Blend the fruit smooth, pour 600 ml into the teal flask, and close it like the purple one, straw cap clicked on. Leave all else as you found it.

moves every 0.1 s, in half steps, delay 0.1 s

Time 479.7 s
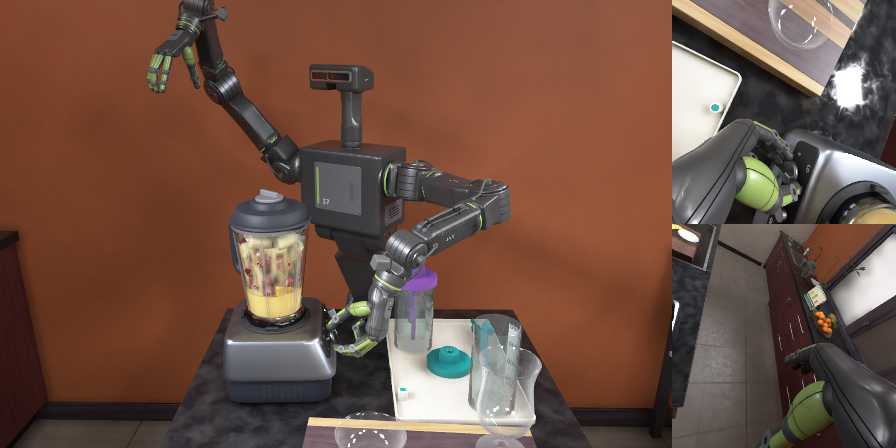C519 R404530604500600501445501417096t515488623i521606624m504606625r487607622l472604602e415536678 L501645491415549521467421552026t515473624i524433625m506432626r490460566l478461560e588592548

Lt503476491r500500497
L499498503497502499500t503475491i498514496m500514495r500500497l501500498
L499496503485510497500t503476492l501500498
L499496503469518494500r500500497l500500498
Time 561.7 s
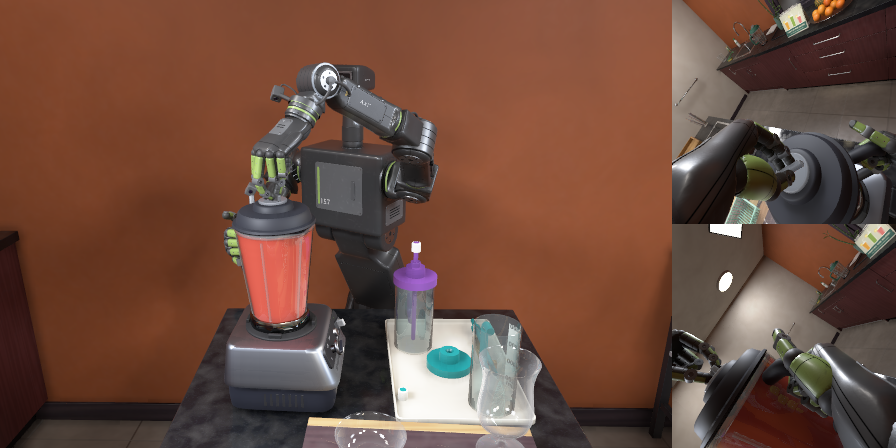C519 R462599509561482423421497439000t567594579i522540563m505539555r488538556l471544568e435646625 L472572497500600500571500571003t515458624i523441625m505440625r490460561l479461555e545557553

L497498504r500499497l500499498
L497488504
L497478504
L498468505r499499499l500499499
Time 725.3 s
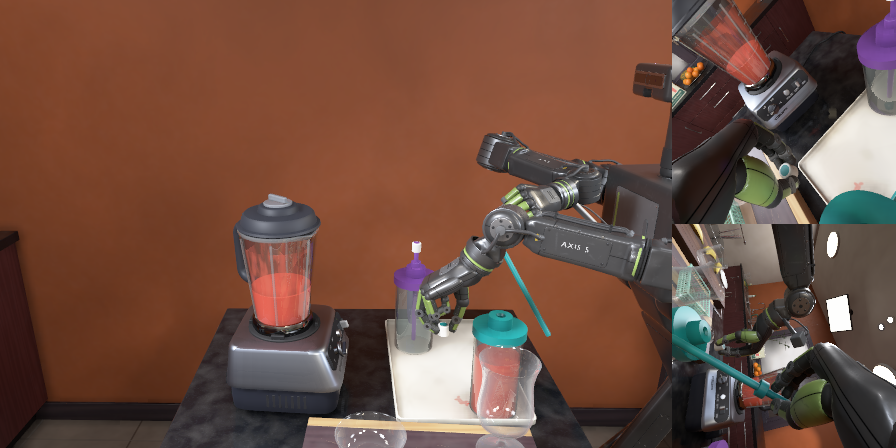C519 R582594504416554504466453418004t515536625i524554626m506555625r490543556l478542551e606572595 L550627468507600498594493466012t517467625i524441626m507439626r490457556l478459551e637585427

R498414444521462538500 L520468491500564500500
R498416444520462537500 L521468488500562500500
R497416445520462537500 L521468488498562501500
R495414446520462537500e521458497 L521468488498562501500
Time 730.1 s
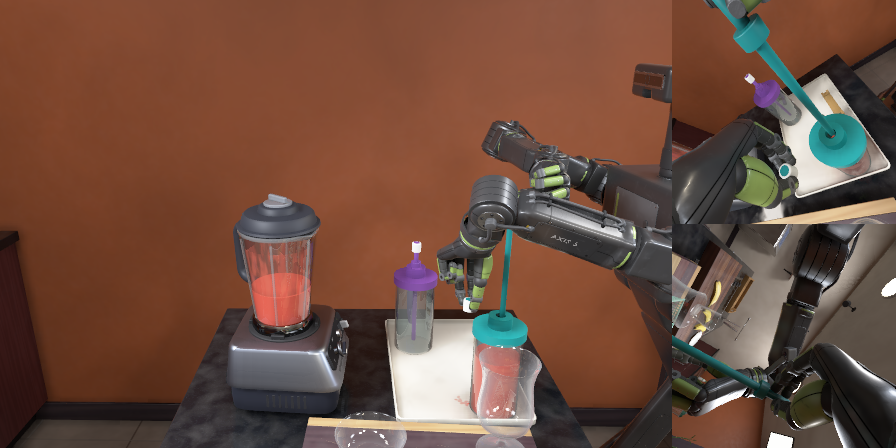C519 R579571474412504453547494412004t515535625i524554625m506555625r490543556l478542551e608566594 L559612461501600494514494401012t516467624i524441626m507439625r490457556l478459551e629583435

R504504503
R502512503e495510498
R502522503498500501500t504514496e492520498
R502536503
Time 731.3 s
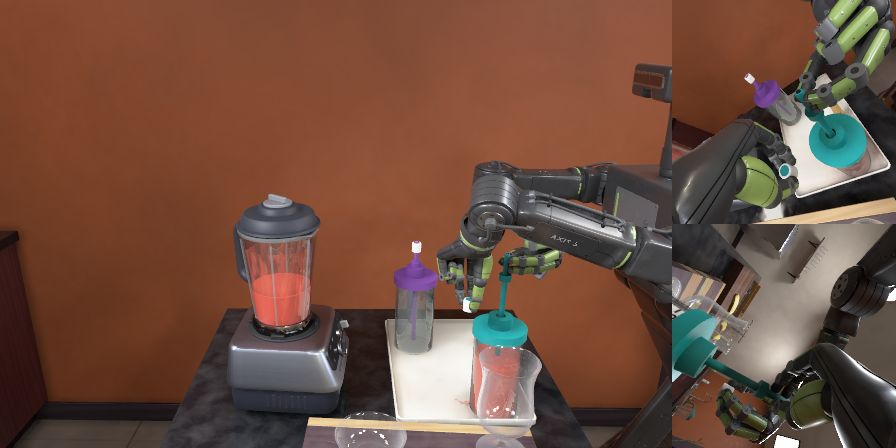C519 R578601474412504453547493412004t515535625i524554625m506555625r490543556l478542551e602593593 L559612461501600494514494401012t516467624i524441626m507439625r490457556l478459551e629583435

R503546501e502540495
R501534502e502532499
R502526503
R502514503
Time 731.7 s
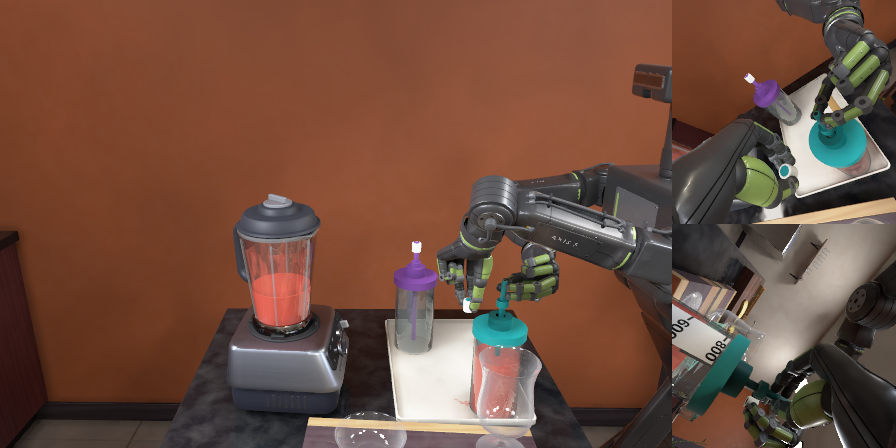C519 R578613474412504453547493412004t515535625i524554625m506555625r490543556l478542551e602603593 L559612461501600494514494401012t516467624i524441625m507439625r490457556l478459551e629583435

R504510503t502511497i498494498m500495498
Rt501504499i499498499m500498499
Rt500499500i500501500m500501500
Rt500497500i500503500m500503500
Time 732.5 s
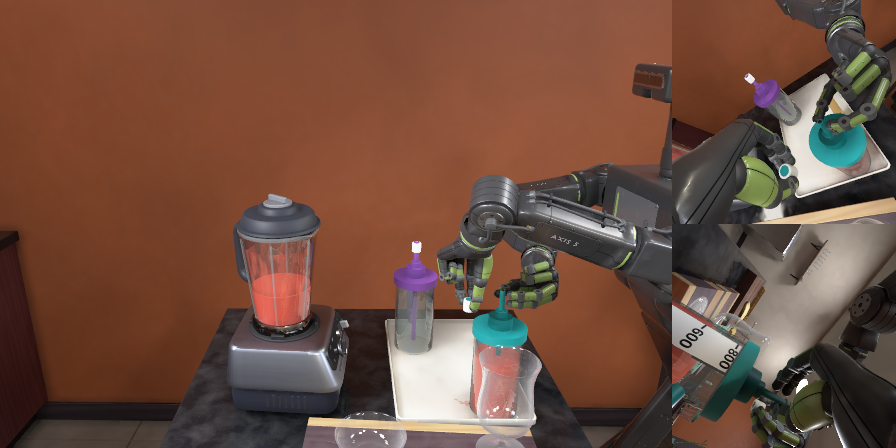C519 R579616474412504453547493412017t515529625i524560625m506561625r490543557l478541551e602606593 L559612461501600494514494401012t516467624i524441625m507439625r490457556l478459551e629583435

Rr500499504
Rt500501500r500501503l500500502
Rr500500502l500500502
Rr500500502
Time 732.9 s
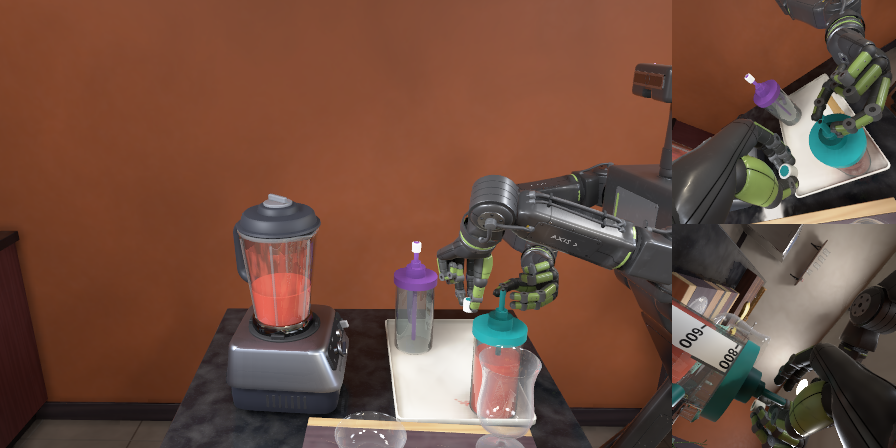C519 R579615474412504453547493412025t515527624i524566625m506566625r490541563l479539556e602606593 L559612461501600494514494401012t516467624i524441625m507439625r490457556l478459551e629583435

Rl501499502
Rr500500502l500500502
Rr500499501
Rr500499501l500500501
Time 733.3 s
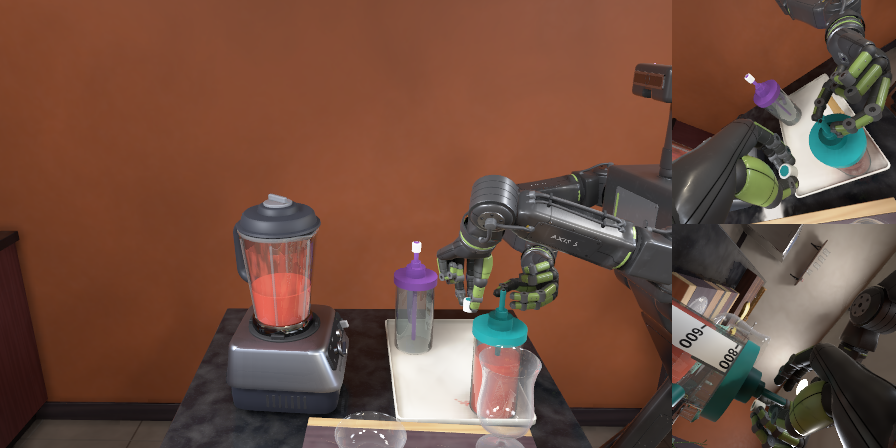C519 R579615474412504453547493412024t515527624i524566625m506566625r490541565l479539559e602606593 L559612461501600494514494401012t516467624i524441625m507439625r490457556l478459551e629583435

hold
hold
hold
hold
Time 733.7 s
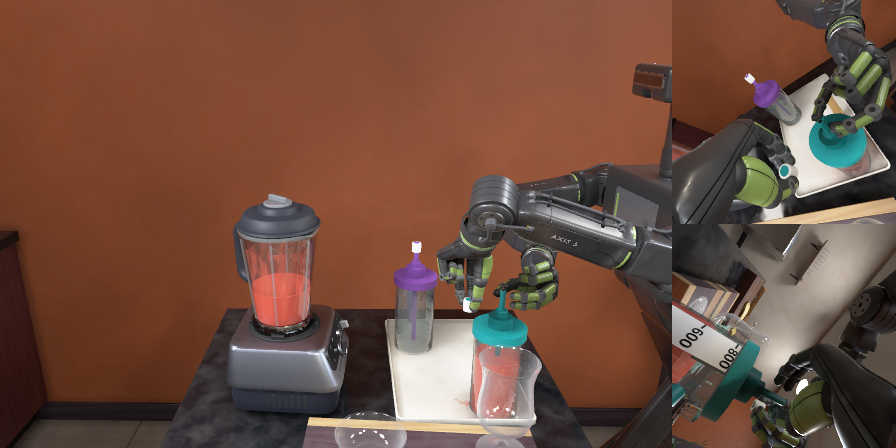C519 R579615474412504453547493412024t515527624i524566625m506566625r490540566l478539560e602606593 L559612461501600494514494401012t516467624i524441625m507439625r490457556l478459551e629583435

hold
hold
hold
R508498507 L509484509
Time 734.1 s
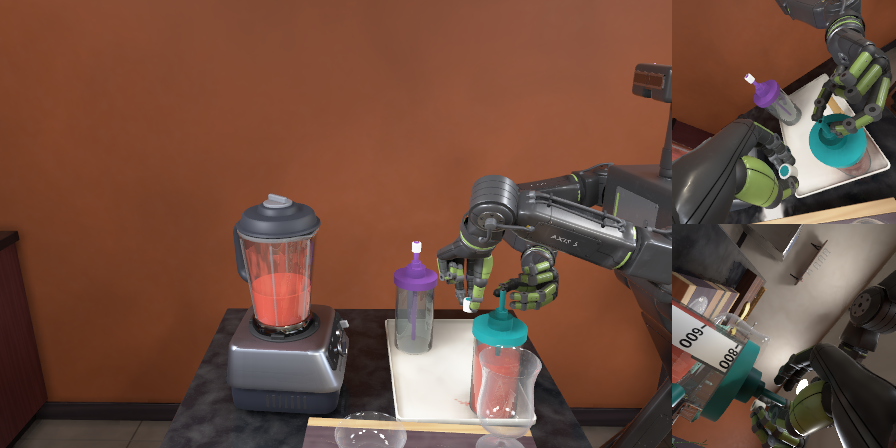C519 R579616474412504453547493412024t515527624i524566625m506566625r490540566l478539560e602606593 L559612461501600494514494401012t516467624i524441625m507439625r490457556l478459551e629583435

R518496513 L518468513498502501500
R535494522 L532454521498504501500
R548490528 L546448529500506500500
R556478531 L560464538500508500500
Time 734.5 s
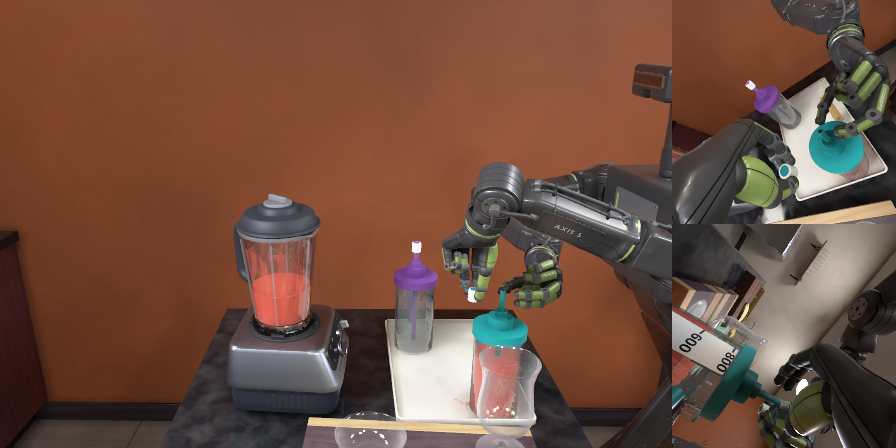C519 R582615476412504453547493412024t515527624i524566625m506566625r490540566l478539560e602605595 L562606464501600493513493401012t516467624i524441625m507439625r490457556l478459551e631581434

R559468531 L565486542500510500500
R554458532e498462513 L553502534502508499500t500489497
R548456528e498454508 L537504525502504499500t500488496m499507497
R535464522e499468507 L519502514t500489497m499506498
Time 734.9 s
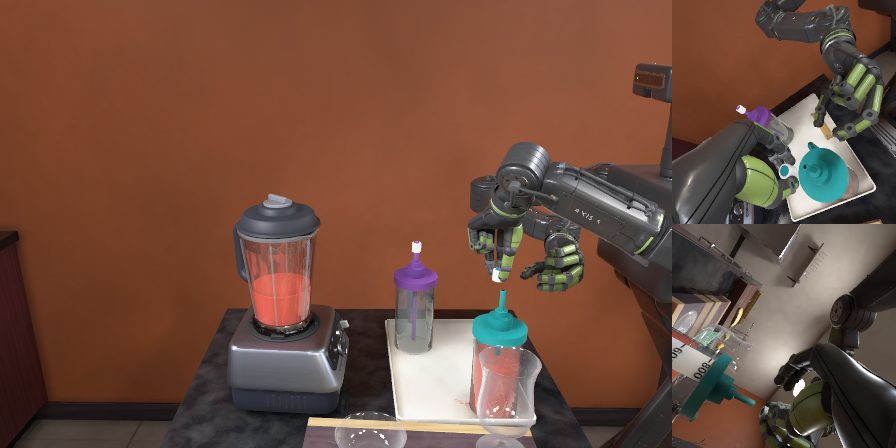C519 R594609482412503453547494412024t515527624i524566625m506566625r490540566l478539560e602600598 L574602471500600493506493400012t516467624i524441625m507439625r490457556l478459551e637581428

R524476514e498482505 L507500505500502500500i499505499
R512486509
Lt500490497
hold
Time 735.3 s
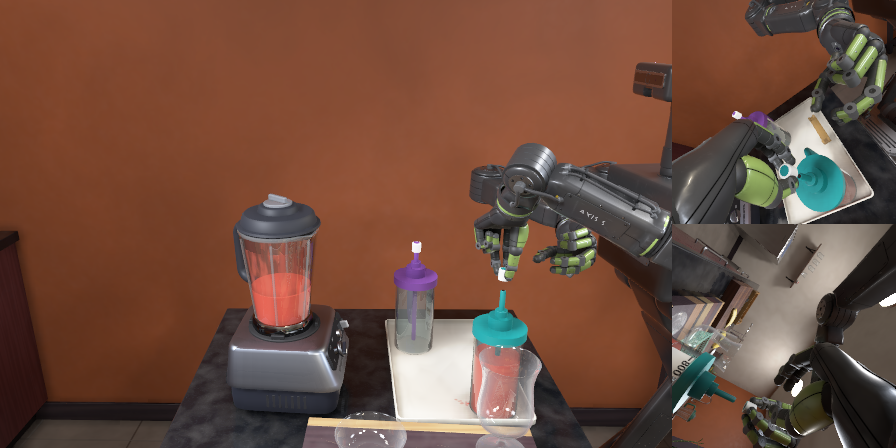C519 R599604485412504453547493412024t515527624i524566625m506566625r490540566l478539560e602595599 L576603473500600494505494400012t516467624i524441626m506439626r490457556l478459551e638582427

hold
hold
hold
R503496501
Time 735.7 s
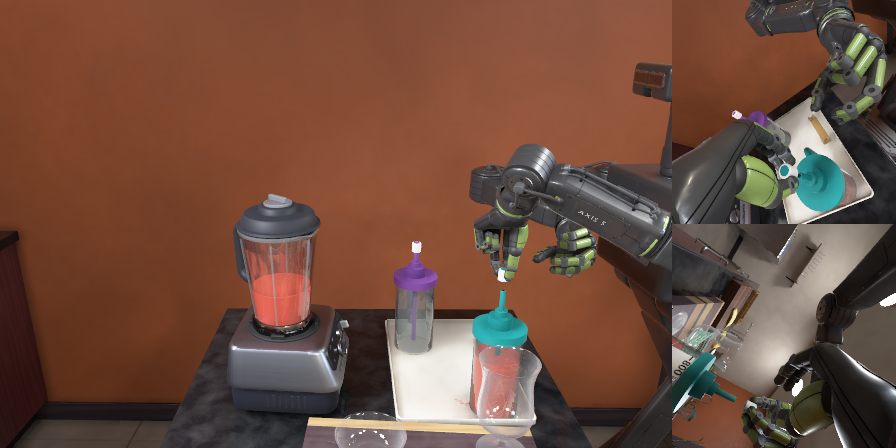C519 R599604485412504453547494412024t515527624i524566625m506566625r490540566l478539560e602595599 L576603473500600494505494400012t516467624i523441626m506439626r490457556l478459551e638582427

hold
hold
R502496503
hold
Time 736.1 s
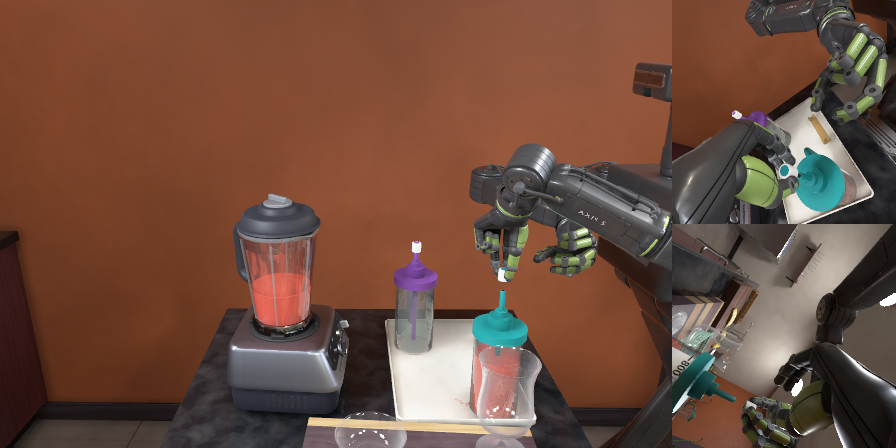C519 R599604485412504453547493412024t515527624i524566625m506566625r490540566l478539560e602595599 L576603473500600494505494400012t516467624i523441626m506439626r490457556l478459551e638582427

hold
L502500503t499490497
L504504503
L504510503
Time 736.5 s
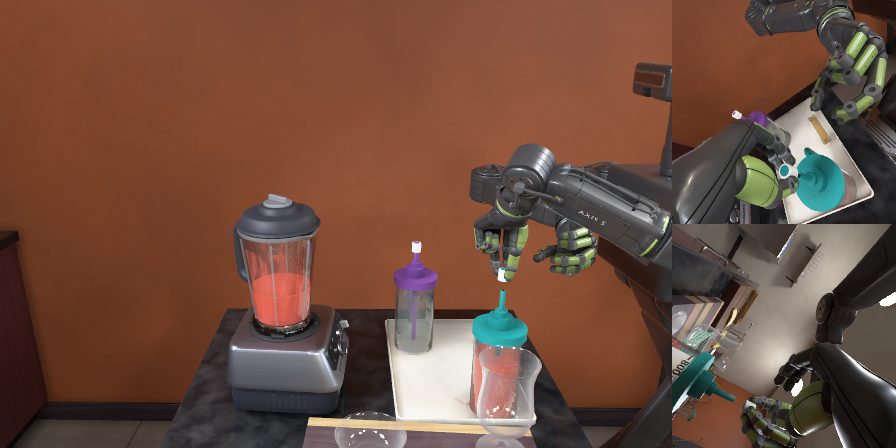C519 R599603485412504453547493412024t515527624i524566625m506566625r490540566l478539560e602595599 L576603473500600494505494400012t516467624i523441626m506439626r490457556l478459551e638582427

L503512501501498497500
L503512501
L503512501
L504512503
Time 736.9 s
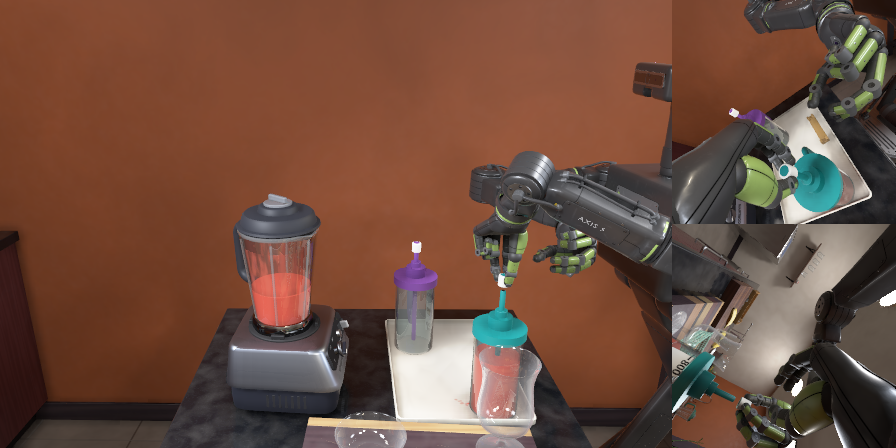C519 R599603485412504453547493412024t515527624i524566625m506566625r490540566l478539560e602595599 L576606472501600494506494400012t515467624i523441626m506439626r490457556l478459551e638583427

L504510503
L502508503
L501504502
hold
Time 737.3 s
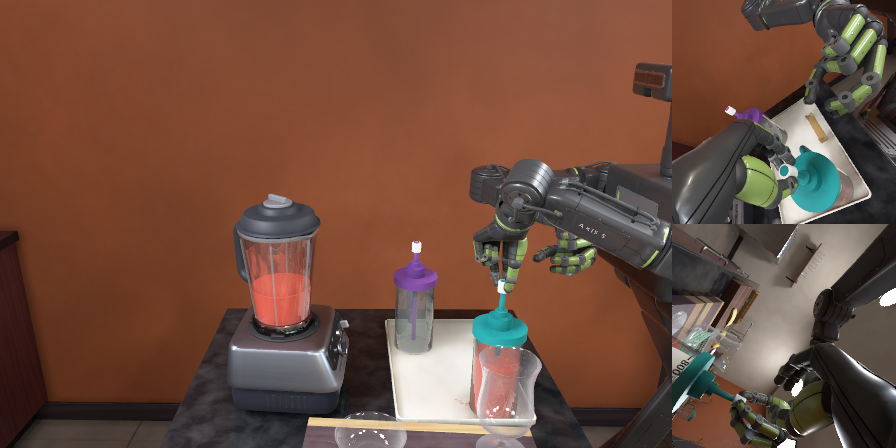C519 R599603485412504453547493412024t515527624i524566625m506566625r490540566l478539560e602595599 L576608472501600494506494400012t515467624i523441626m506439626r490457556l478459551e639584426

L504498503
hold
hold
hold
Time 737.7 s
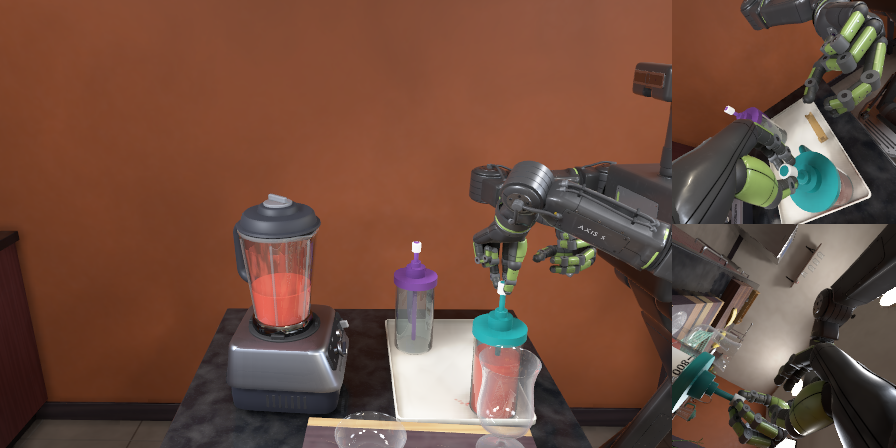C519 R599603485412504453547493412024t515527624i524566625m506566625r490540566l478539560e602595599 L577609472501600494506494400012t515467624i523441626m506439626r490457556l478459551e639585426

R502500503 L501506502e499512503
L501514502500502500500t500493498i500504499m500504498
Lt500498499i500501499m500502499
R503494501 Lt500501500i500499500m500499500
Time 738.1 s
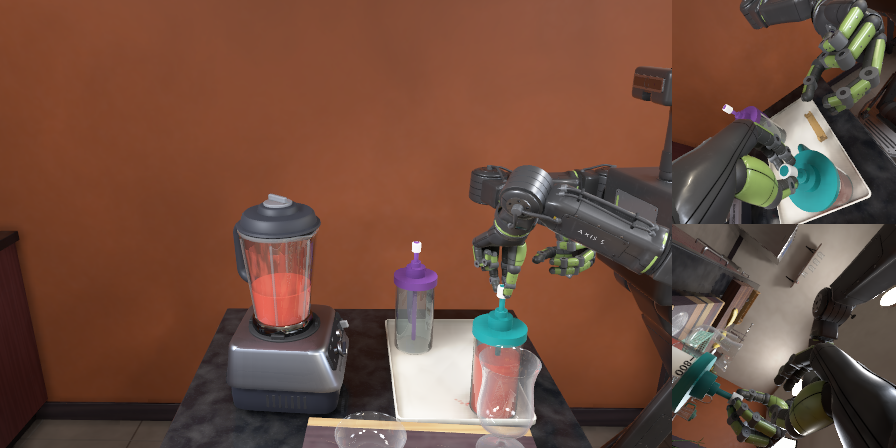C519 R599604486412504453547493412024t515527624i524566625m506566625r490540566l479539560e602596599 L576611472501600494505494400012t515467624i524441626m506439626r490457556l478459551e639587426

Lt500503500i499496500m500497500
Lt500504500i500495500m500495500
Lt500506500i500491500m500493500r500502504l500500503
Lt500504500i500494500m500496500r500501504l500501503
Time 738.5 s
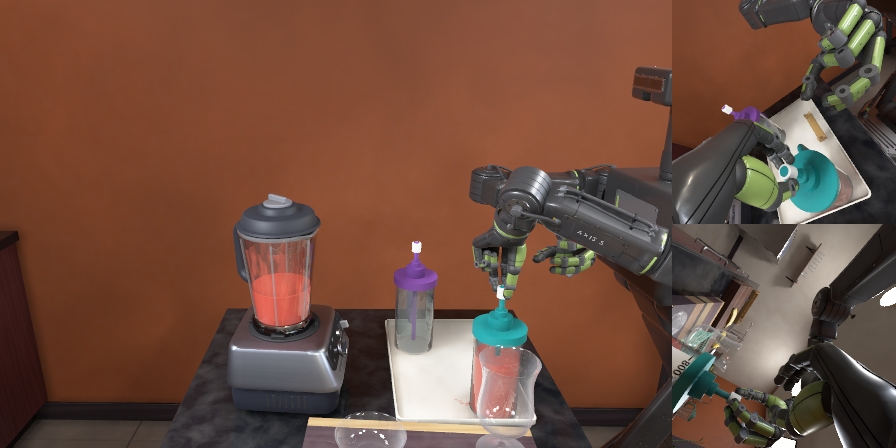C519 R599604485412504453547493412024t515527624i524566625m506566625r490540566l479539560e602596599 L576611472501600494505494400018t515470625i523437626m506436626r490457556l478459551e639586426

Lt500502500i500498500r500502507l501502506
Ll500501503
Lr500500503l500500503
Lm501501500r500500502l500500502
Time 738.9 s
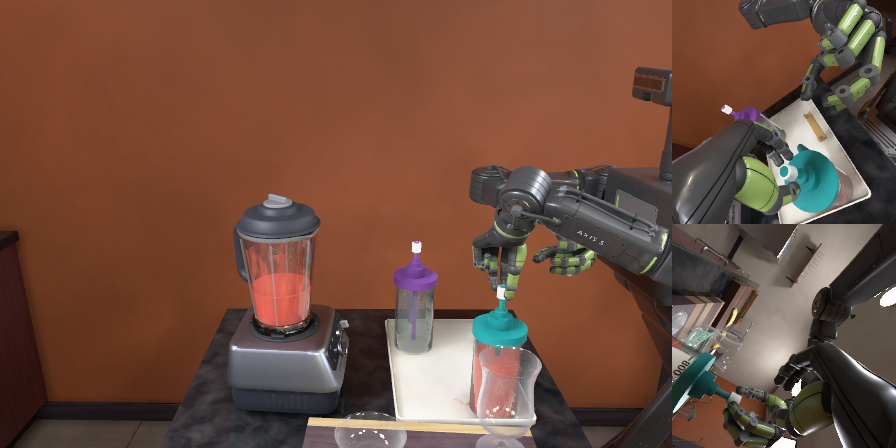C519 R599604485412504453547493412024t515527624i524566625m506566625r490540566l479539560e602596599 L576611472501600494505494400027t515474624i524432626m506432626r490460563l478460556e639586426

L504488503r500500502
L504476503t500494500i500506500m500506500r500500502l501501502
L502468503501500502500
L502470503t500495500i500507500m500506500r500500501
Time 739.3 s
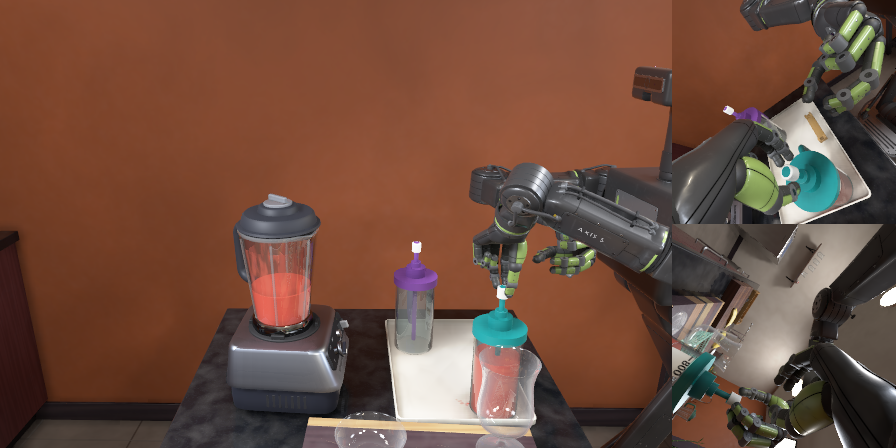C519 R599604485412504453547493412024t515527624i524566625m506566625r490540566l479539560e602596599 L576609472501600494505494400024t515473625i524434626m506434626r490460565l478461559e639586427

L502480503505500502500t500495500i500507500m500506500
L499490503507500501500t500495500i500507500m500506500
L499498503505500502500t500495500i500507500m500506500
L499498503505500502500t500495500i500506500m500506500
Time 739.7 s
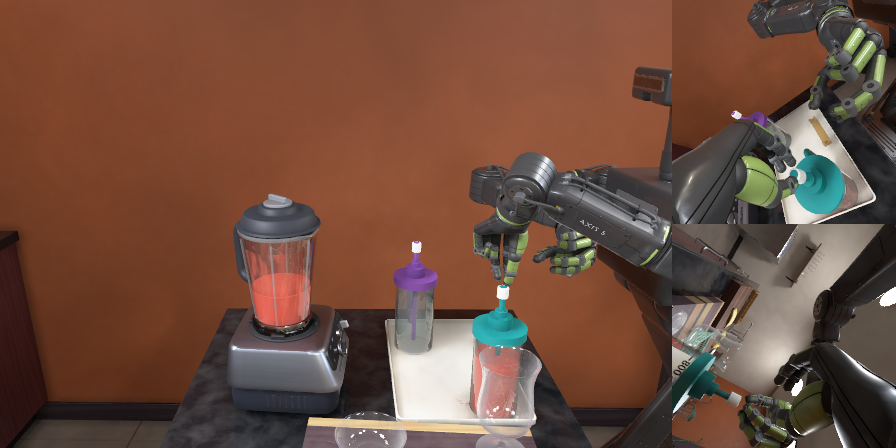C519 R599604485412504453547493412024t515527624i524566625m506566625r490540566l479539560e602596599 L576605472500600498505498400008t515466625i524443626m506442626r490460566l479461559e638585427

Lt500495500m500506499
L502498503t500495500i500503499
Lt500498499i499502499m500501499
Lt500494498i499503499m500503499r500500499l500500499
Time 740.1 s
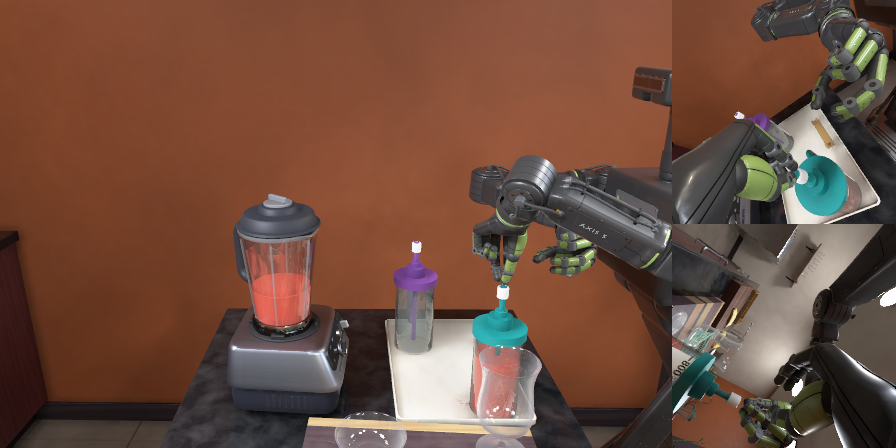C519 R599604485412504453547493412024t515527624i524566625m506566625r490540566l479539560e602596599 L576605473500600500505500400000t515460625i524449626m506449625r490460566l479461559e638585427

Lt501489496i498505498m500505498r500500497l501500497
Lt501491497i499505498
Lt500497499i500502499m500502499r500500497l501499497
Lr500500497l500500498
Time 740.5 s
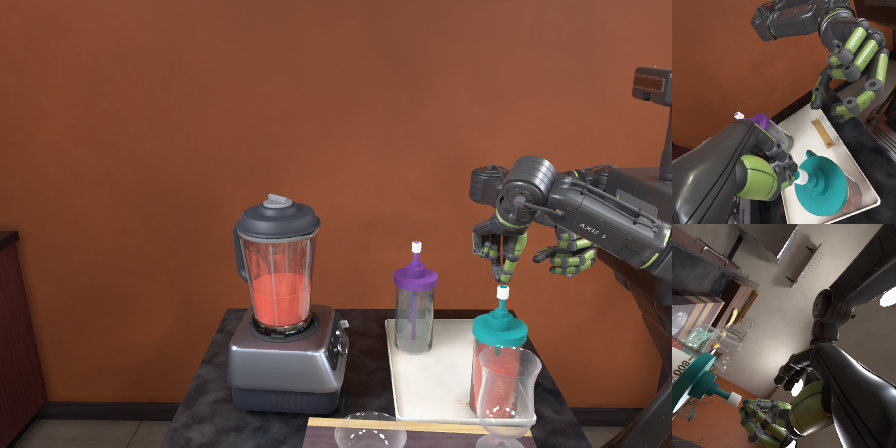C519 R599604485412504453547493412024t515527624i524566625m506566625r490540566l479539560e602596599 L576605473500600500505500400000t515458624i523450625m507450625r490460564l479461557e638585427

Ll500499498
Lr500499498
L504496503
L504494503
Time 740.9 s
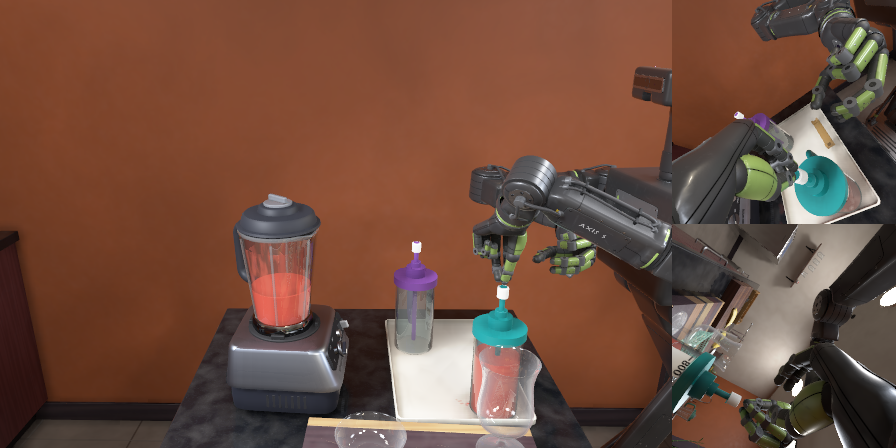C519 R599604485412504453547493412024t515527624i524566625m506566625r490540566l478539560e602596599 L576605473500600500505500400000t515459624i524450625m507450625r490459561l479460555e638585427

hold
hold
L502498503
hold
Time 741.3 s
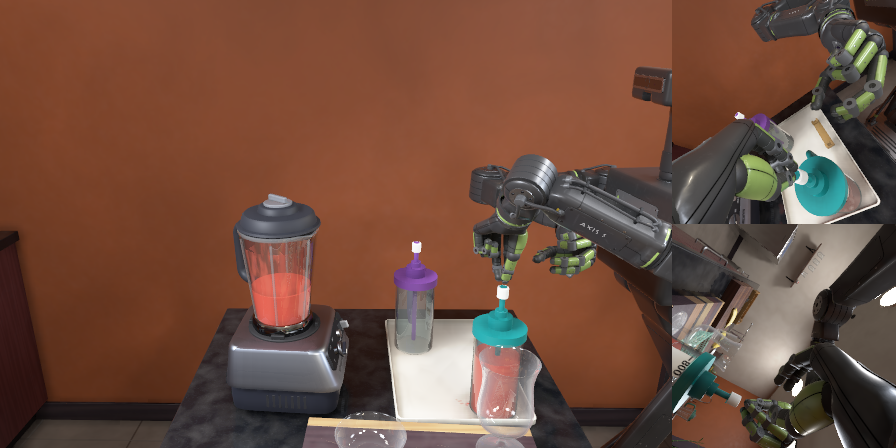C519 R599604485412504453547493412024t515527624i524566625m506566625r490540566l479539560e602596599 L576604473500600500505500400000t515459624i524450625m507450625r490459560l479460554e638585427

L502500503
L504502503
L503506501
L503508501
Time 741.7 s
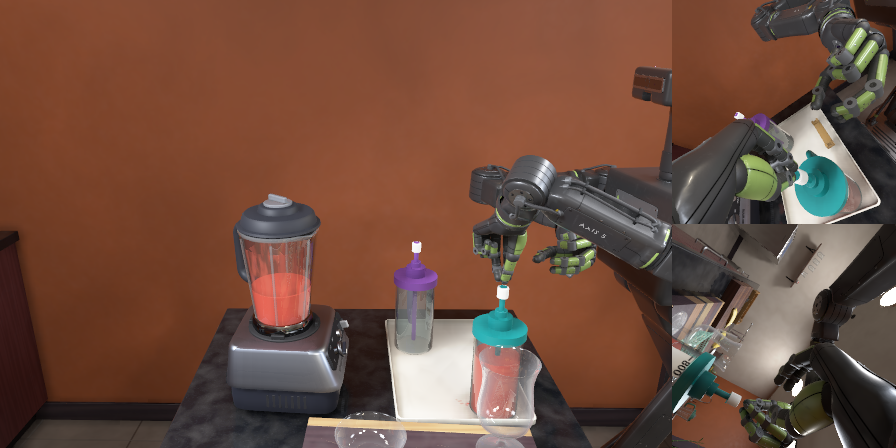C519 R599604485412504453547493412024t515527624i524566625m506566625r490540566l479539560e602596599 L576605473500600500505500400000t515459624i524450625m507450625r490459560l479460554e638586427

L502510503
L502510503
L504510503
L503514501t501491497i499504498m499504498r500500501l500500501
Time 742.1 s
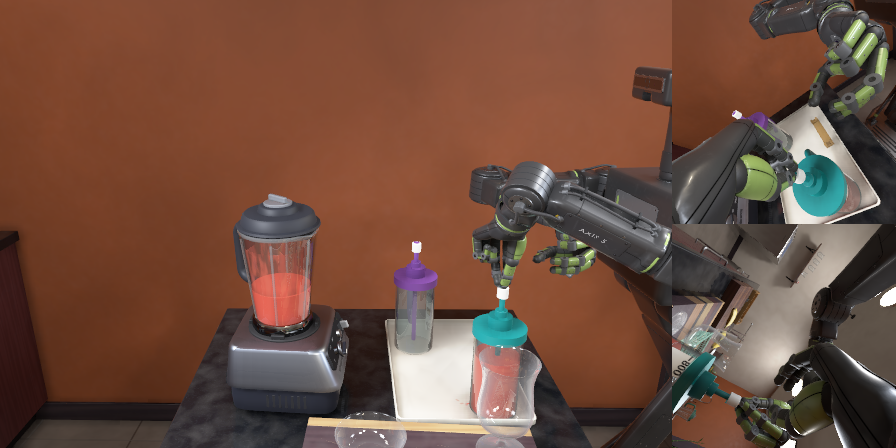C519 R599604485412504453547493412024t515527624i524566625m506566625r490540566l479539560e602596599 L576607473500600500505500400000t515459624i524450625m507450625r490459560l479460554e639587426

L501520502t503479491i497510496m499509495r500499500
L500524500t504468483i495515492m498514491r500499498l500500499
L500526500i495515493l500499498
L501530502t504469484r500499497
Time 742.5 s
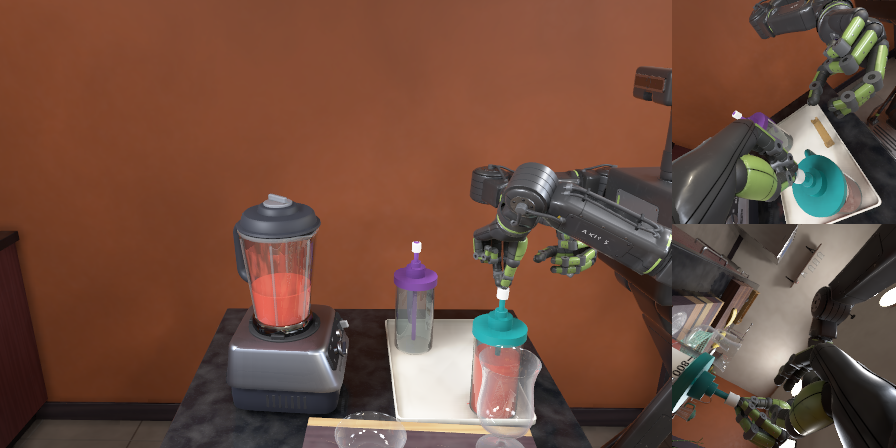C519 R600604485412503453547494412024t515527624i524566625m506566625r490540566l479539560e602596599 L576608473499600501505501400000t515458624i524452624m507452624r490458560l478460555e639587426

R499498503 L499530503i495512494l500499498
Lr500499498l500499498
hold
hold
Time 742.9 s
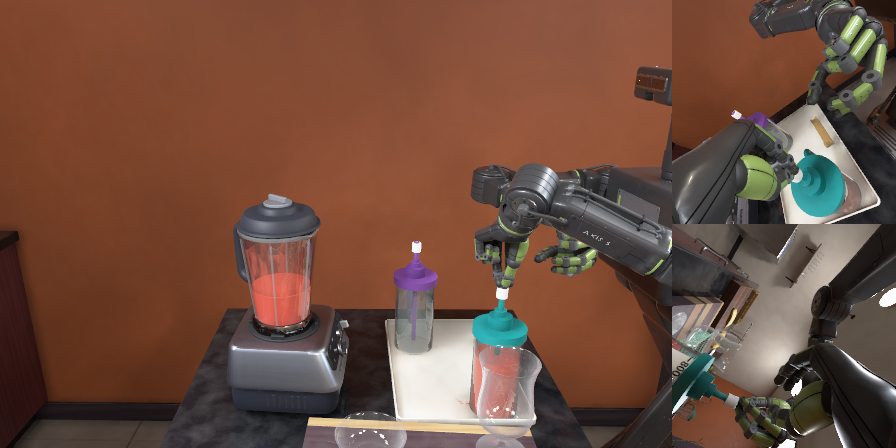C519 R600604485412503453547494412024t515527624i524566625m506566625r490540566l479539560e602596599 L576608473499600501505501400000t515456623i524454624m506452623r490457557l478458552e639587426

hold
R503496505t500488500i500512500m500512500 L497522504
R507492508t500476500i500524500m500522500 L497512504
R513488511t500467500i500533500m500530500 L497492504r499500499
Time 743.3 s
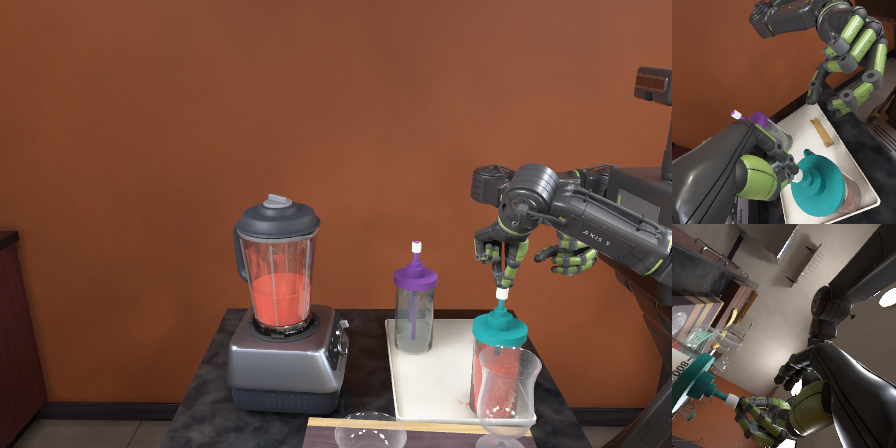C519 R600603486412503453547494412029t515525624i524569626m506569626r490540566l479539560e602596599 L576608473499600501505501400000t515456623i524454624m506452623r490457556l478458551e639587426

R520484512t500473499i500527499m500528500 L499472503t504473486i495510495m499512493e494482506
R527480515t500483498 L505444504t501491496i498498500m500496500r500501502l501501501e494470510
R531478515 L512426505t500528505i502469505m501465505r500502506l501501503e492466514
R532482516i500502499 L522422511t499553502i502453502m501448503l501502504e493468516
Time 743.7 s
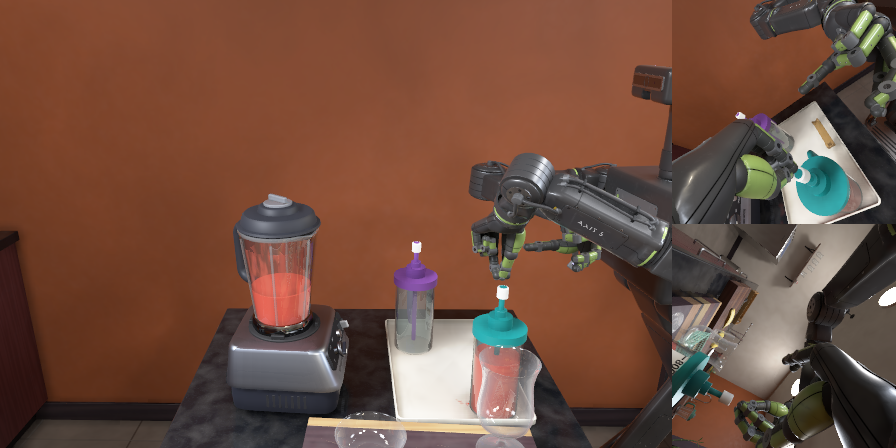C519 R603600488412504453547493412096t515490624i524604625m506604626r490540566l479539560e602593600 L575602473500600500505500400000t514454622i523450625m505450624r490457556l478458551e638584427

R531480515 L528418517t500552501i500453498r500501507l501502506e494464515
R526482513 L531422519t501534496i498472495m500475497r500501505e494464515
R521482513 L532428521i499487496m500489497l500501504e500466512
R518486511 L527446519
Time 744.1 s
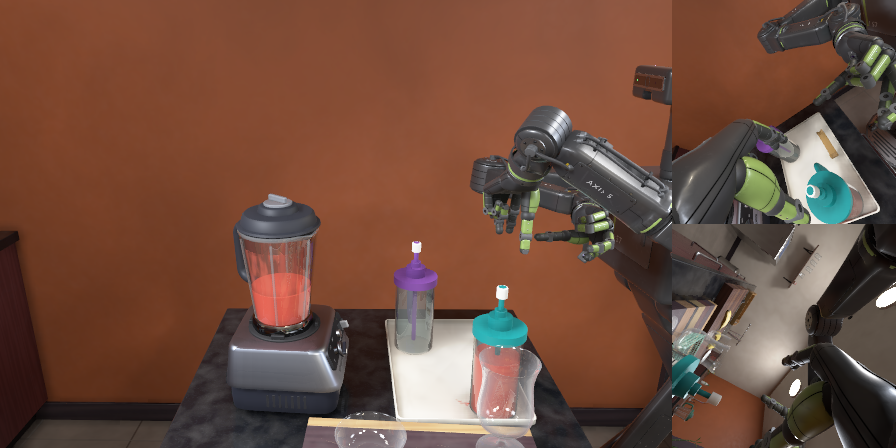C519 R609597490412504453547494412096t515488623i524602626m506606626r490540566l479539560e602589599 L580585475500600500505500400092t515506625i524399626m506399627r490460565l479461558e637576430

R512490509 L521462513i500497499l500500501
L513480507
R504498503
hold
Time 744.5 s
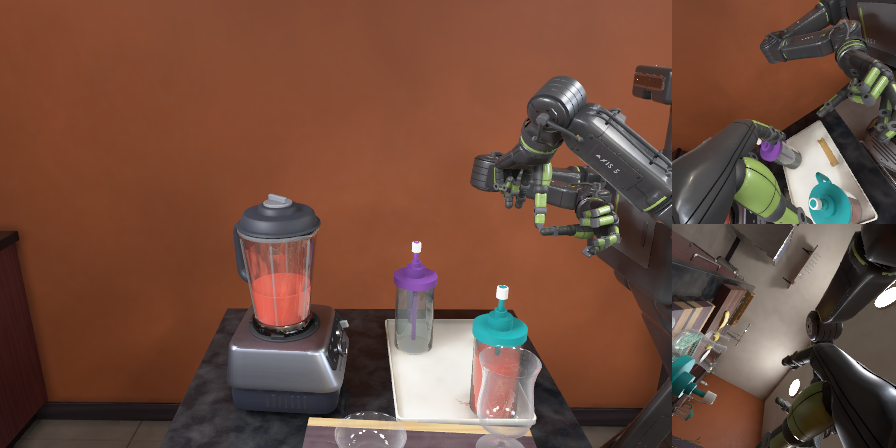C519 R612595492412504453547493412096t515488623i524601626m506606626r490540566l479539560e602587599 L584577478500600500505500400096t516512623i524395625m507393625r490460566l479461560e638572431

hold
hold
hold
hold
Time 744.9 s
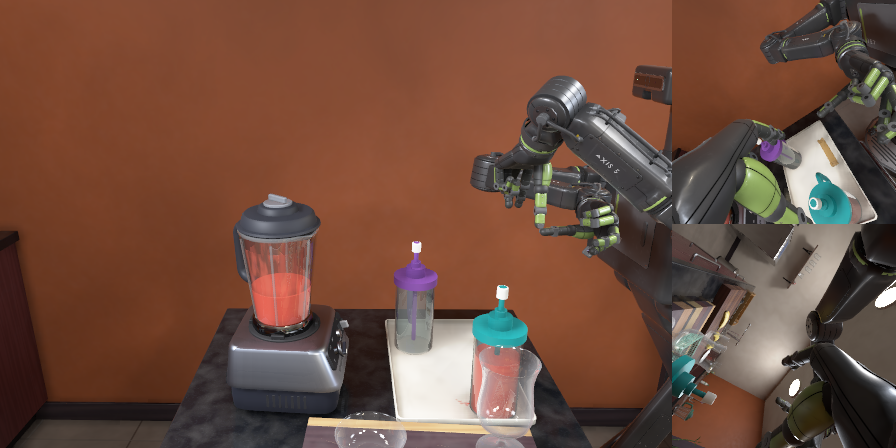C519 R612595492412504453547494412096t515488623i524601626m506606626r490540566l479539560e602587599 L584577478500600500505500400096t516512623i524395624m507393625r490460566l479461560e637572431

hold
L502498503
hold
hold
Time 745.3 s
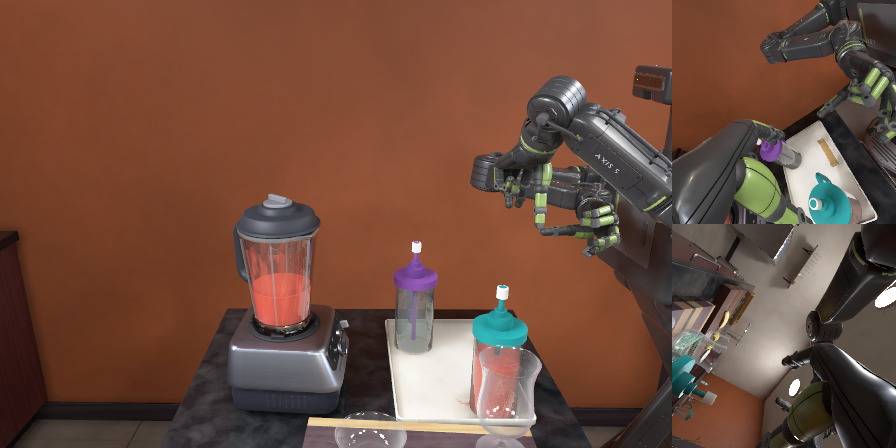C519 R612595492412504453547494412096t515488623i524601626m506606626r490540566l479539560e602587599 L584577478500600500505500400096t516512623i524395624m507393625r490460566l479461560e637572431

hold
hold
hold
hold
